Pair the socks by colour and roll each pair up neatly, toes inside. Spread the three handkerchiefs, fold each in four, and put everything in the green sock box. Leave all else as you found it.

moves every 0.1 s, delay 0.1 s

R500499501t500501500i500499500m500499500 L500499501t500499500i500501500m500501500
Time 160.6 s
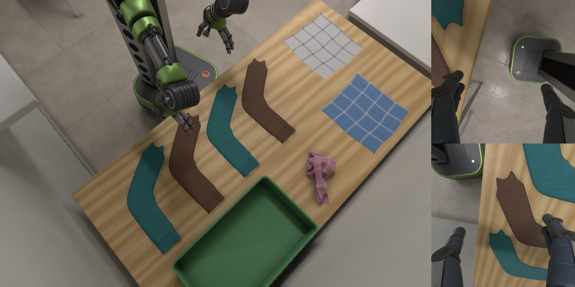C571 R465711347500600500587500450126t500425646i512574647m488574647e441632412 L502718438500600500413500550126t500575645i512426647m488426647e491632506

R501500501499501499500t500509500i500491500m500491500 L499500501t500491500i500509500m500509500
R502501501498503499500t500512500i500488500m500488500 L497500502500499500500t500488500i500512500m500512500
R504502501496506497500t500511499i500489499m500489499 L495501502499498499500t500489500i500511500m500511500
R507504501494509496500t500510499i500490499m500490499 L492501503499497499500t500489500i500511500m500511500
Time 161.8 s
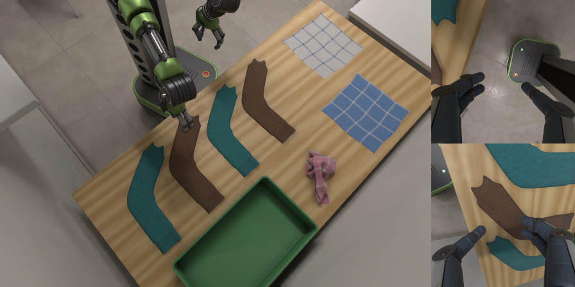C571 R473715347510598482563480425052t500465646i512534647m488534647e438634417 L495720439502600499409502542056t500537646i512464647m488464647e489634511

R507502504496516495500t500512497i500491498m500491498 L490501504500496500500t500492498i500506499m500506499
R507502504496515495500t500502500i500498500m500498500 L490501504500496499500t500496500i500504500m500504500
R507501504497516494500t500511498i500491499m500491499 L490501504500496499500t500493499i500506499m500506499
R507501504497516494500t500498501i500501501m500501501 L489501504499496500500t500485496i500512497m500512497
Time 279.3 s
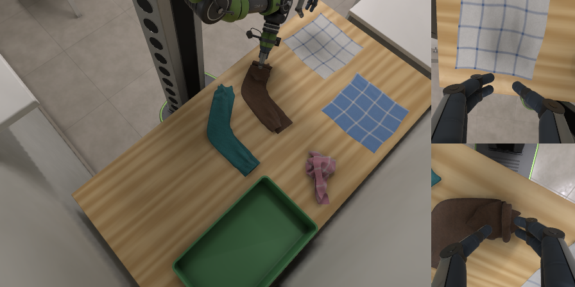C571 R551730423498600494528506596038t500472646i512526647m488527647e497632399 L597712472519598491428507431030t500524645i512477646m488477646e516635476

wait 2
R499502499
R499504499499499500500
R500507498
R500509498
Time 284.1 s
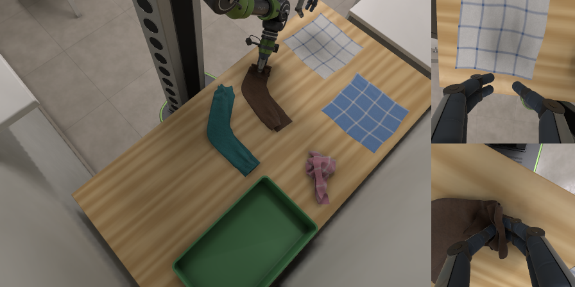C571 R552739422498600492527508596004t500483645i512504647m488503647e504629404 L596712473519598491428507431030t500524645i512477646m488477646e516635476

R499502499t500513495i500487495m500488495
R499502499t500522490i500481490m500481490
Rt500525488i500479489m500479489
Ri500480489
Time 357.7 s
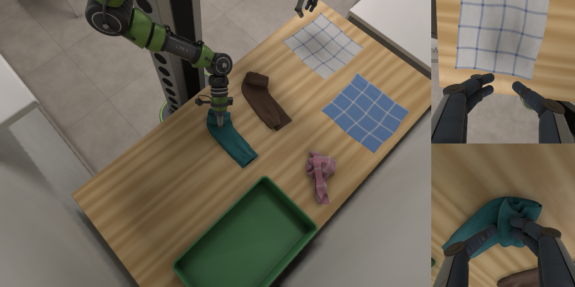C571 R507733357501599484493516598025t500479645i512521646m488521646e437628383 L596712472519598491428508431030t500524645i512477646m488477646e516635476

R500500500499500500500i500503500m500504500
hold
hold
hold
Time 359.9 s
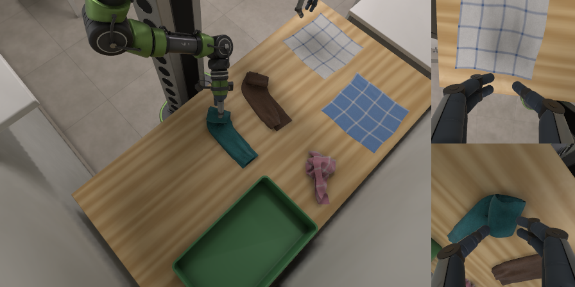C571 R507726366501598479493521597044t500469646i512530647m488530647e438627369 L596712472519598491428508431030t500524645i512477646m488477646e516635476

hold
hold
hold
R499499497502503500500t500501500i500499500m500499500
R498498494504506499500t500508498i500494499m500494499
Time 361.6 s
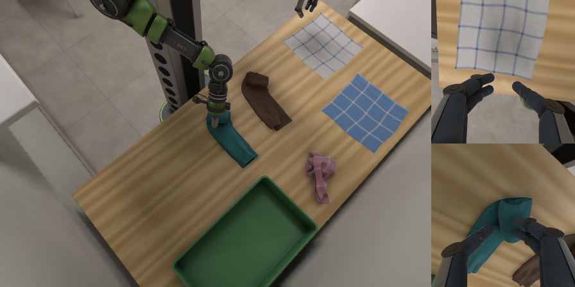C571 R504727356501600505517495598033t500474646i512525647m488525646e438627398 L596712472519598491428508431030t500524645i512477646m488477646e516635476

R499502501
R499506501
R498511501500501500500
R498515501
R498517501500502500500
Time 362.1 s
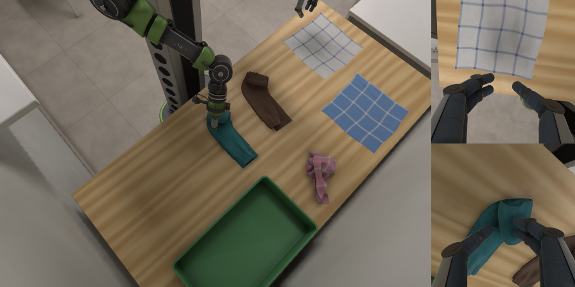C571 R504730357501600505518495598033t500474646i512525647m488525646e439628397 L596712472519598491428508431030t500524645i512477646m488477646e516635476

R498517501500502500500
R498514500
R499511500500501500500
hold
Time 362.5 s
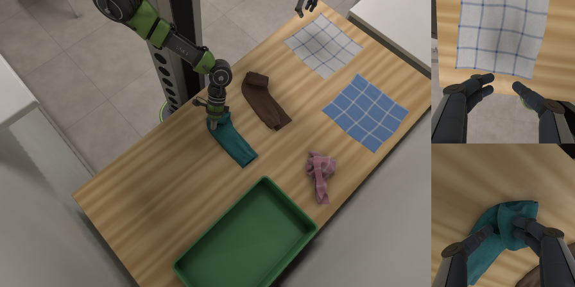C571 R504735357501600505520495598033t500474646i512525647m488525646e441629396 L596712472519598491428508431030t500524645i512477646m488477646e516635476

hold
R499501500
R499501500m500501501
hold
Rm500502501
hold
Rt500506500i500495500m500495500
hold
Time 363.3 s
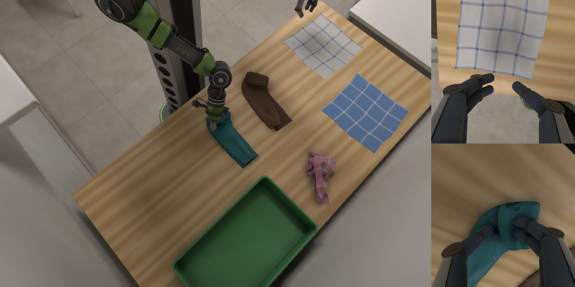C571 R503736357501600505520495598033t500474646i512525647m488524647e441629396 L596712472519598491428508431030t500524645i512477646m488477646e516635476

Rt500506500i500495500m500495500
Rt500506500i500495500m500495500
Rt500506500i500495500
R500501500t500506500i500495500m500495500
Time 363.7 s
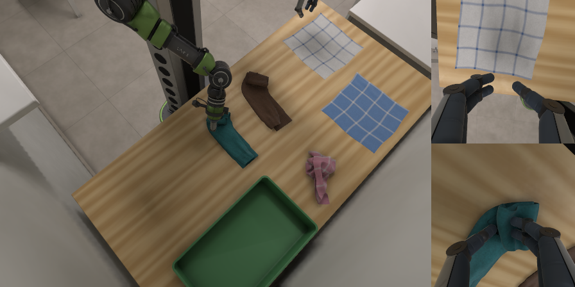C571 R503736357501600505520495598021t500481646i512520647m488520646e441629396 L596712472519598491428508431030t500524645i512477646m488477646e516635476

Rt500506500i500495500
Rt500506500i500495500m500495500
Rt500506500i500494500
Rt500506499i500494499m500495500
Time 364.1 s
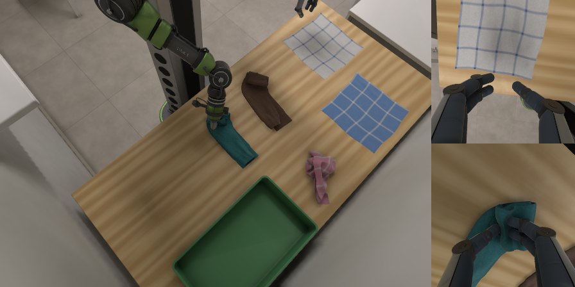C571 R503736357501600505520495598008t500489646i512514647m488515646e441629396 L596712472519598491428508431030t500524645i512477646m488477646e516635476

Rt500506499i500494499m500495500
Rt500506500i500494500m500495500
Rt500506500m500494500
Rt500502499i500493499
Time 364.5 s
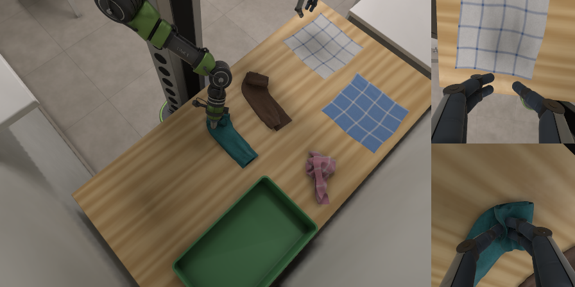C571 R504736357501600505520495598002t500493646i512511647m488513647e441629396 L596712472519598491428508431030t500524645i512477646m488477646e516635476

Rt500505498i500496498m500497499
Rt500514493i500489495m500490496
Rt500523487i500482491m500483492
Rt500528483i500477489m500478490
Rm500479490
hold
R500501501
hold
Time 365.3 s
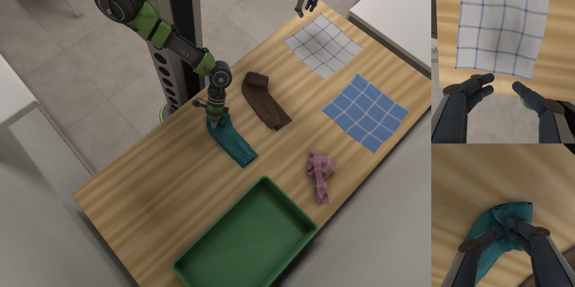C571 R503736357501600505520495598000t500495646i512509647m488511647e441629396 L596712472519598491428508431030t500524645i512477646m488477646e516635476

R500501502
hold
R500501502
R500501502
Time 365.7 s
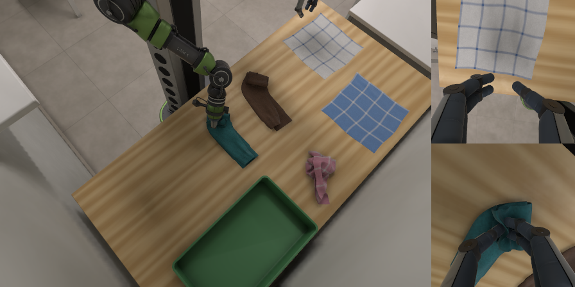C571 R504736358501600505520495598000t500495646i512509647m488511647e441629396 L596712472519598491428508431030t500524645i512477646m488477646e516635476

R500501502500501500500
R500501502
hold
hold
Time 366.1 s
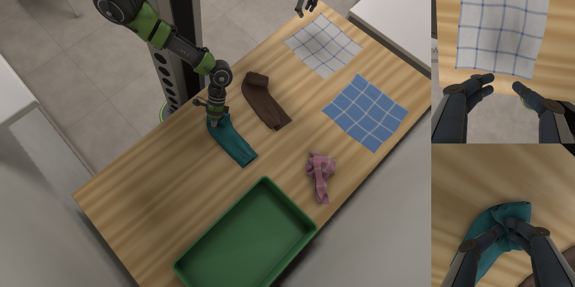C571 R504736358501600505521495598000t500495646i512509647m488510647e441629395 L596712472519598491428508431030t500524645i512477646m488477646e516635476

R500501501
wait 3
R500498501501499500500
R500493501502499500500
R500489502505499500500
R500486503506500499500
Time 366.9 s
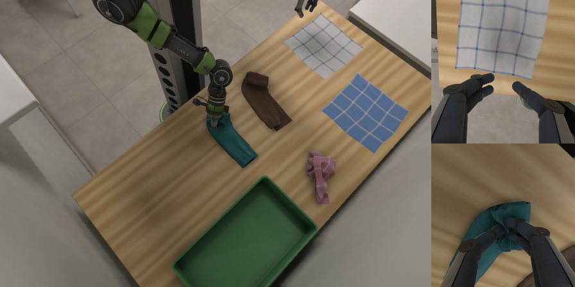C571 R504736359501600506520494598000t500495646i512509647m488510647e440629395 L596712472519598491428508431030t500524645i512477646m488477646e516635476

R500485504508500499500
R501487505508500498500
R502489505509500498500
R502492506508500498500
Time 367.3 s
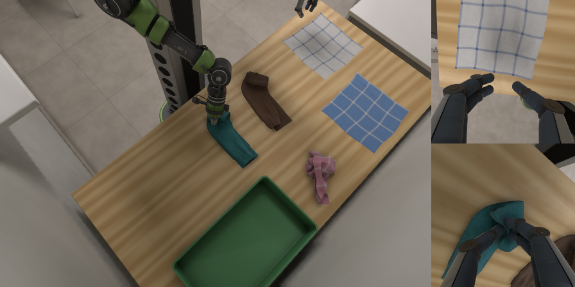C571 R504731360502599514520486597000t500495646i512509647m488510647e440628399 L596712472519598491428508431030t500524645i512477646m488477646e516635476

R502494506507500499500
R501497505505500499500
hold
R500499502
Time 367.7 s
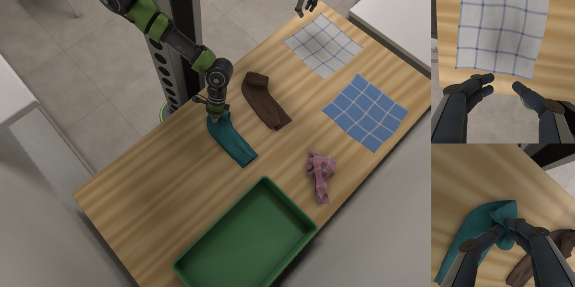C571 R505729362504597523520477595000t500496646i512509647m488510647e441628402 L596712472519598491428508431030t500524645i512477646m488477646e516635476

hold
hold
hold
R500500502502500499500
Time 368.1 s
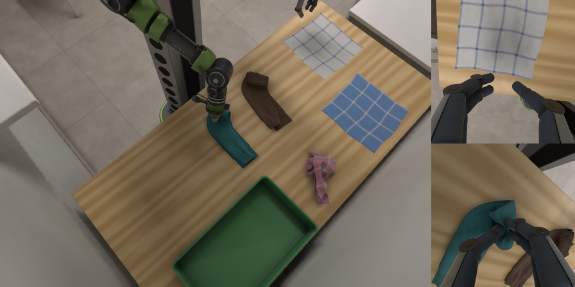C571 R505729363504597523520476595000t500496646i512509647m488510647e440627402 L596712472519598491428508431030t500524645i512477646m488477646e516635476

R501500505504500499500
R502499509507500499500
R502499512508500498500
R502499513510500498500
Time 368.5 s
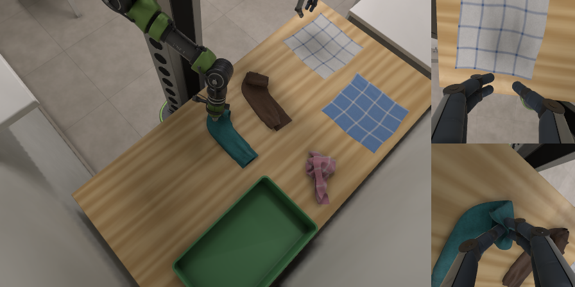C571 R506728365506595530519470593000t500496646i512509647m488510647e441628403 L596712472519598491428508431030t500524645i512477646m488477646e516635476

R502500513511500498500
R503500511511500498500
R503501511511500497500
R502502510511500497500
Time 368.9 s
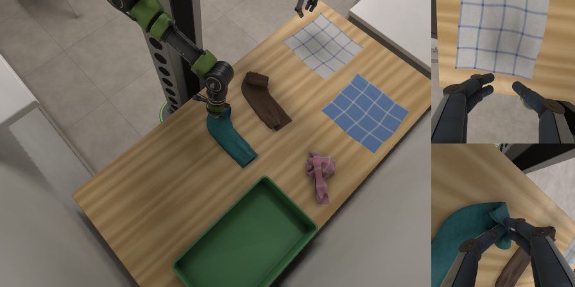C571 R507728370508591541518458589000t500496646i512509647m488510647e444628405 L596712472519598491428508431030t500524645i512477646m488477646e516635476

R502503509512500497500
R502503507511500498500
R501503506510500498500
R501503504509500499500
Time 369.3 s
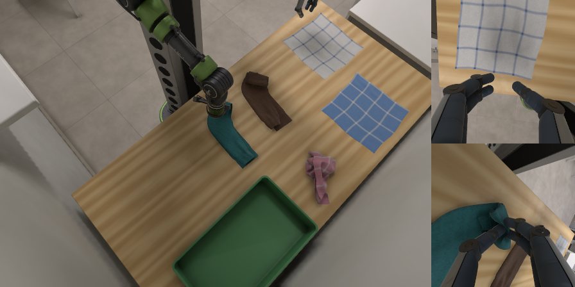C571 R507729372511585552517447583000t500496646i512509647m488510647e447629407 L596712472519598491428508431030t500524645i512477646m488477646e516635476

R501503503507500499500
hold
R499501501
hold
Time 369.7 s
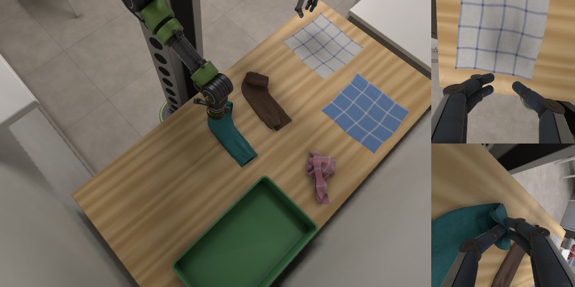C571 R508730373512581558517441579000t500496646i512509647m488510647e451630406 L596712472519598491428508431030t500524645i512477646m488477646e516635476

hold
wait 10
R500498499502500499500
R499496498505500498500
R499493496509500497500
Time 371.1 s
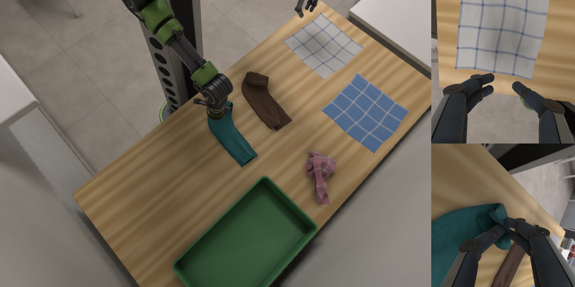C571 R508730373512581558516441579000t500496646i512509647m488510647e451630407 L596712472519598491428508431030t500524645i512477646m488477646e516635476

R498492494513500497500
R498493492515500497500
R497494491516500498500
R498495491513499498500
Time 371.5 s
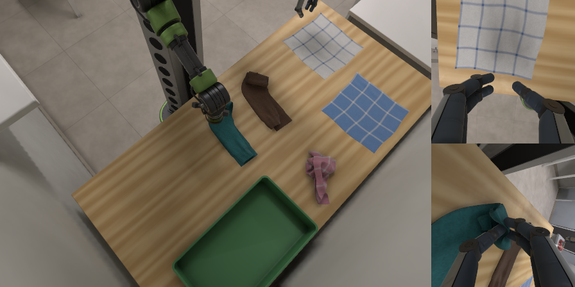C571 R507728372515572568514430570000t500496646i512509647m488510647e458632407 L596712472519598491428508431030t500524645i512477646m488477646e516635476

R498496492510499498500
hold
hold
hold
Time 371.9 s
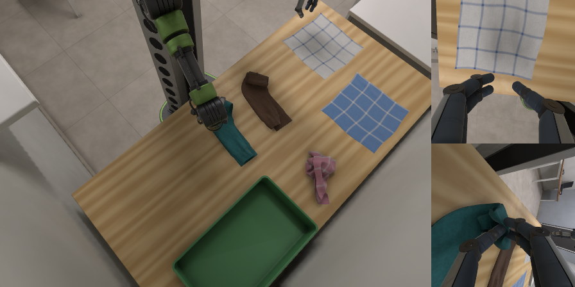C571 R507726369516562577512421560000t500496646i512509647m488510647e465634402 L596712472519598491428508431030t500524645i512477646m488477646e516635476

hold
R500499498501500500500
R500499496502499500500
R500499492503497500500
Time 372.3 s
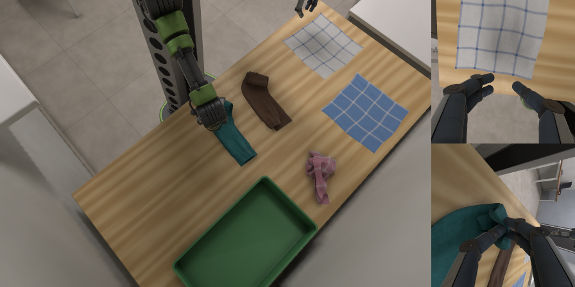C571 R507726369516561577512421560000t500496646i512509647m488510647e465634401 L596712472519598491428508431030t500524645i512477646m488477646e516635476

R500500490504496499500
R500500488505495499500
R500500487505494499500
R500501486504494500500
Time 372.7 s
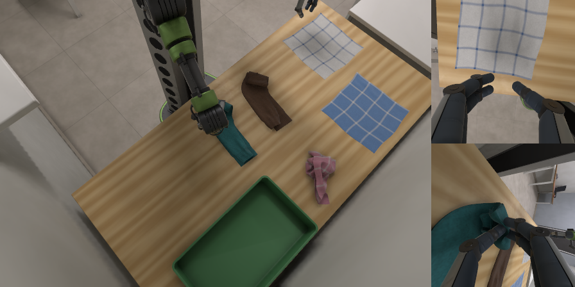C571 R507726366513558580509418557000t500496646i512509647m488510647e468635398 L596712472519598491428508431030t500524645i512477646m488477646e516635476

R499502486504494500500
R499503488503495500500
R500502491502496500500
R500501495
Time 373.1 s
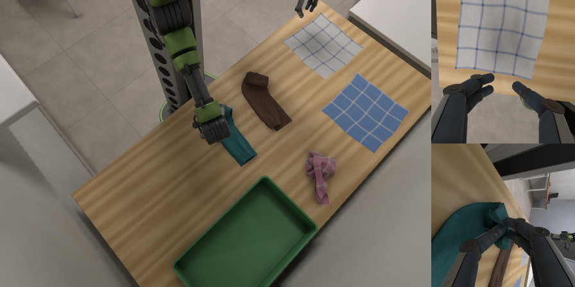C571 R507726362508554584505416553000t500496646i512509647m488510647e472636390 L596712472519598491428508431030t500524645i512477646m488477646e516635476

hold
R499500500500499500500
R499500501
hold
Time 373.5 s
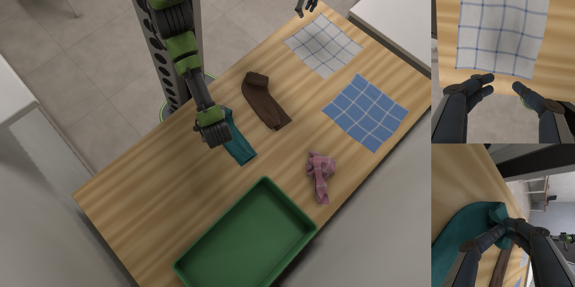C571 R507727360506553585504415553000t500496646i512509647m488510647e473636388 L596712472519598491428508431030t500524645i512477646m488477646e516635476

hold
R499501500
R499503498500498499500
R500506496500497499500
R500507493500495499500
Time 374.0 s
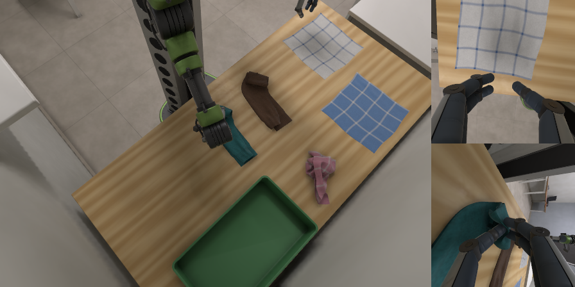C571 R507727360505553585503415553000t500496646i512509647m488510647e473636388 L596712472519598491428508431030t500524645i512477646m488477646e516635476

R501507491500495500500
R501506488500494500500
R501505487499494500500
R501505487499494500500
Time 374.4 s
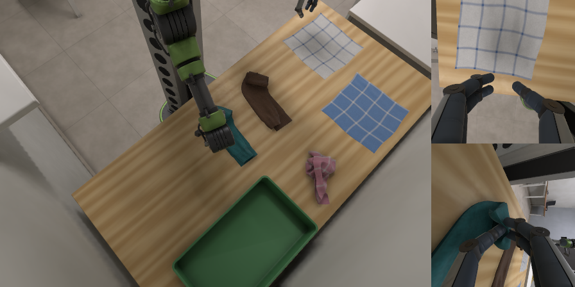C571 R507730357501553585500415553000t500496646i512509647m488510647e475636383 L596712472519598491428508431030t500524645i512477646m488477646e516635476

R501505489498495500500
R501505492497495500500
R501505494
R500504496498497500500
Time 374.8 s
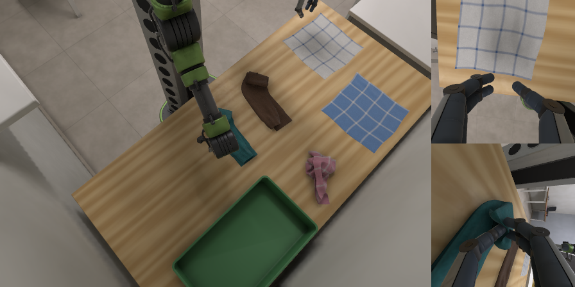C571 R507732353494555584496416555000t500496646i512509647m488510647e478636378 L596712472519598491428508431030t500524645i512477646m488477646e516635476

hold
hold
hold
hold
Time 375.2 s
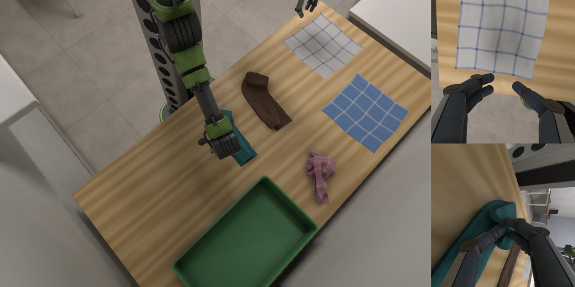C571 R507733352493556583495417555000t500496646i512509647m488510647e478636377 L596712472519598491428508431030t500524645i512477646m488477646e516635476

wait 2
R500500501499500499500
R500501501497500499500
R499502501496501499500
R499503502494502500500
R499503502493502500500
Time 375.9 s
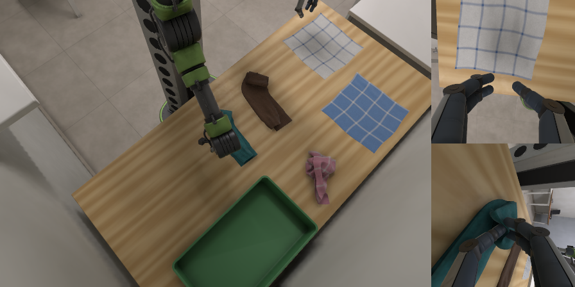C571 R508733352493558581495418557000t500496646i512509647m488510647e478636379 L596712472519598491428508431030t500524645i512477646m488477646e516635476

R499502503493502499500
R498501506494503499500
R498500508495505499500
R497499512497507500500
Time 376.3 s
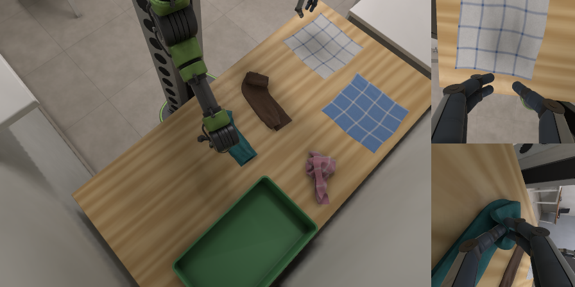C571 R508734353496564577496423564000t500496646i512509647m488510647e475636383 L596712472519598491428508431030t500524645i512477646m488477646e516635476

R497499514497508500500
R497499516498508500500
R498500517499508500500
R498499516499507500500
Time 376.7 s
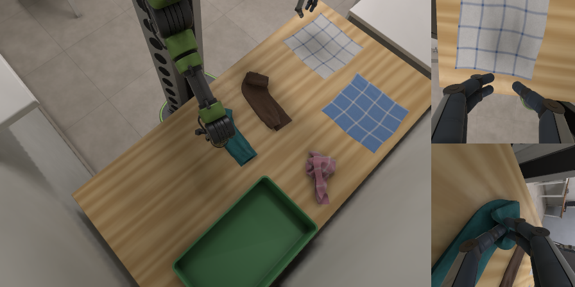C571 R507734358503567574502426567000t500496646i512509647m488510647e471636391 L596712472519598491428508431030t500524645i512477646m488477646e516635476

R499499516500507500500
R499498513500506500500
R499499511
R499499507500503500500
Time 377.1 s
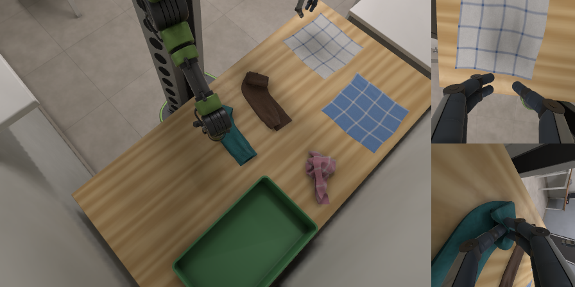C571 R507734362508567574507426567000t500496646i512509647m488509647e468635395 L596712472519598491428508431030t500524645i512477646m488477646e516635476

hold
hold
hold
R500500501497500500500t500525484i500479489
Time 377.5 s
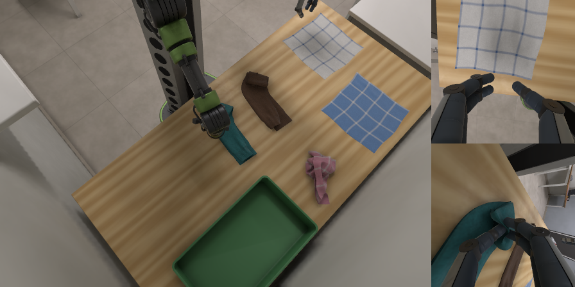C571 R507734364510567573509426567000t500496646i512509647m488509647e467635397 L596712472519598491428508431030t500524645i512477646m488477646e516635476

R500499502493500500500t500515490i500486493m500488494
R500499504488500501500t500495497i500502497m500502498
R499498505485500502500t500481500i500512500m500512500
R500499504482500502500t500480501i500515501m500515501
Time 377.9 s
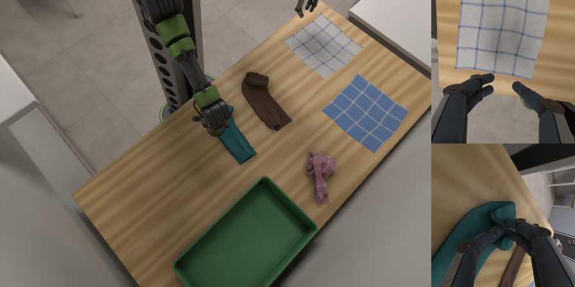C571 R507734364509573567510432573000t500493644i512510645m488510645e465634400 L596712472519598491428508431030t500524645i512477646m488477646e516635476

R500500502480500502500t500483501i500513501
R499501501479500503500t500493500i500506500m500505500
R499501500479500503500t500499500i500501500m500501500
R499501499479500502500
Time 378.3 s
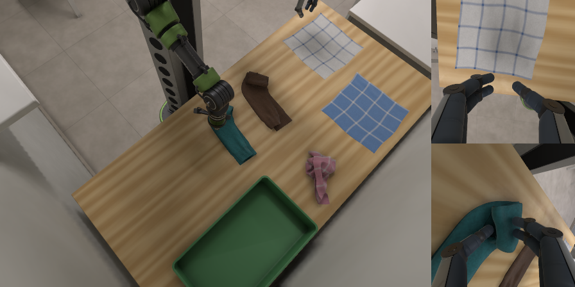C571 R507734365506587548512451587031t500475645i512523647m488523646e455632405 L596712472519598491428508431030t500524645i512477646m488477646e516635476

R500500499478500502500t500502500i500498500m500498500
R500500499478500502500t500505499i500495499m500495499
R500499500478500502500t500500501i500501500m500501500
R500499499479500502500t500499500i500501500m500502500
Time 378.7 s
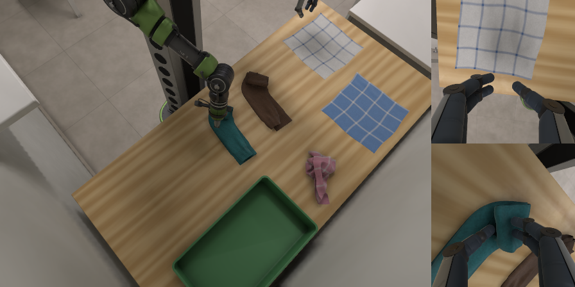C571 R507734364503597525513475596026t500478645i512521646m488521646e444629401 L596712472519598491428508431030t500524645i512477646m488477646e516635476

R500498500479501502500
R500498500480501502500t500499500i500501500
R501497500481500502500
R501497500484500502500
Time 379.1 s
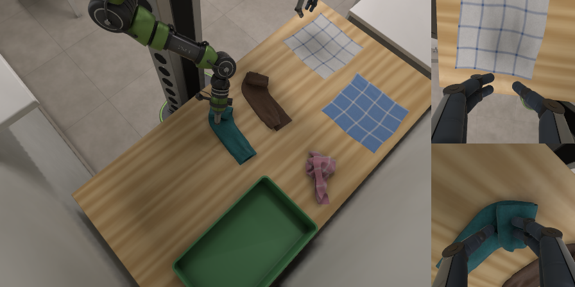C571 R506734363500600497513503599030t500476645i512523646m488523646e439629385 L596712472519598491428508431030t500524645i512477646m488477646e516635476

R501498500488500501500
R500499500493500501500
R500499500497500500500m500499501
hold
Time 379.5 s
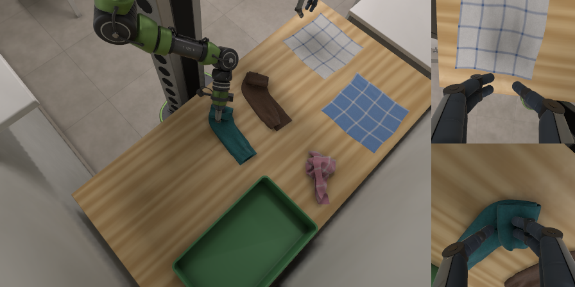C571 R507733362499599487513514598030t500476645i512523646m488523646e440630379 L596712472519598491428508431030t500524645i512477646m488477646e516635476

hold
hold
R499496501500501500500
R499492501
R500487504499502501500m500500499
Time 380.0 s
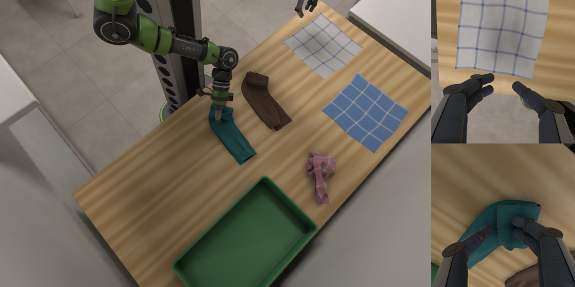C571 R507732363499599486514514598030t500476645i512523646m488523647e440629379 L596712472519598491428508431030t500524645i512477646m488477646e516635476

R500484507499503501500
R502485513497504501500
R502487519497504501500
R504493523496503501500
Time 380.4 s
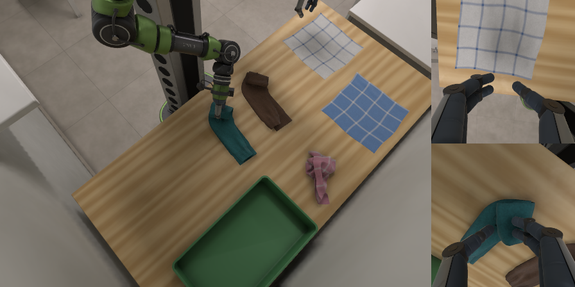C571 R507728365497599484517516597030t500476645i512523646m488522646e440629377 L596712472519598491428508431030t500524645i512477646m488477646e516635476

R505497523496503501500
R504500519
R503501515498502501500
R501500509
